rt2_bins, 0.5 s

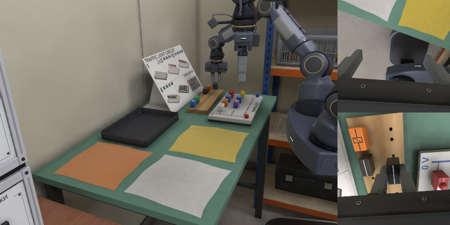R 485 -484 79, 0 0 -100, -98 19 0, 21. L 369 210 323, 0 0 -100, 0 -100 0, 110. Base. Camera 390 1112 550, 21 -91 -37, -98 -20 -4

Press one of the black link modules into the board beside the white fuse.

0 115 166 165 128 128 128 255 128 128 128 128 128 128 0 128 128 128
